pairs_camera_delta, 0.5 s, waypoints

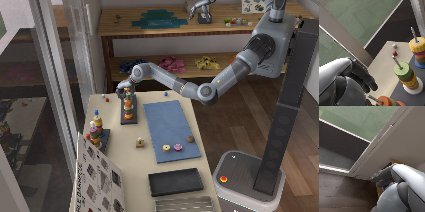R 259 -564 1977, 1 80 60, -89 -27 38, 96, tips 17 -13 122, 29 106 123, 6 107 125, -18 107 121. L -178 -50 1685, 1 80 60, 93 21 -29, 32, tips 17 -22 124, 25 -67 125, 6 -74 127, -13 -40 67. Base. Camera 1121, -1 -80 -60

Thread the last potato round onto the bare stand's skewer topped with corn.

R: position x=+2 y=-1 z=+0 rotation rx=+0.0 ry=-0.1 rz=+0.1 | L: position x=+40 y=+1 z=-58 rotation rx=+0.0 ry=+0.2 rz=+0.4 grip=+11 thumb thumb_x=+0 thumb_y=+5 thumb_z=+0 index index_x=+1 index_y=-9 index_z=+0 middle middle_x=+0 middle_y=-3 middle_z=-2 ring ring_x=+0 ring_y=+0 ring_z=+1 | base forward=+0 left=+0 turn_left=+0.0
